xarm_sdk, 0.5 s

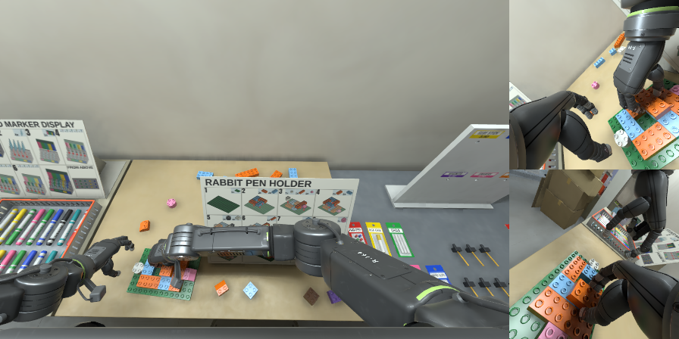R 285 260 50, -1 1 -100, 12 99 1, 32, tips 12 16 105, 20 60 105, 5 60 105, -9 36 47, -18 35 43. L 281 359 112, 1 0 -100, -100 10 -1, 51, tips 12 -7 104, 20 -71 105, 6 -71 105, -8 -34 55, -18 -32 50. Base. Head 0 52. Camera 128 3 703, 62 0 -78, 0 -100 0
right.set_servo_cartesian([285.4, 260.1, 49.5, 179.6, -0.9, 173.2])
right.set_gripper_position(333)
right.move_thumb(12.1, 16.1, 104.6)
right.move_index(19.5, 60.2, 105.2)
right.move_middle(5.2, 60.3, 105.4)
right.move_ring(-8.6, 36.1, 47.1)
right.move_little(-18.3, 35.3, 43.1)
left.set_servo_cartesian([280.6, 359.4, 112.2, -179.7, -0.1, -95.5])
left.set_gripper_position(539)
left.move_thumb(12.4, -7.3, 104.3)
left.move_index(19.8, -70.9, 105.2)
left.move_middle(5.6, -71.1, 104.8)
left.move_ring(-8.1, -33.7, 55.2)
left.move_little(-17.7, -32.3, 50.3)
base.move(0.0, 0.0, 0.0)
head.move(0.0, 51.6)

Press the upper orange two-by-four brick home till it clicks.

right.set_servo_cartesian([282.2, 240.6, 74.2, 183.1, -0.6, 173.6])
right.set_gripper_position(526)
right.move_thumb(13.0, 7.7, 104.6)
right.move_index(19.5, 70.6, 105.2)
right.move_middle(5.3, 71.2, 105.4)
right.move_ring(-8.5, 33.4, 52.9)
right.move_little(-17.5, 32.8, 49.1)
left.set_servo_cartesian([280.5, 359.2, 112.3, -179.7, -0.2, -95.5])
left.set_gripper_position(545)
left.move_thumb(12.5, -7.0, 104.2)
left.move_index(19.8, -70.7, 105.1)
left.move_middle(5.7, -71.8, 105.4)
left.move_ring(-8.1, -33.6, 55.1)
left.move_little(-17.6, -32.3, 50.4)
head.move(0.2, 51.7)
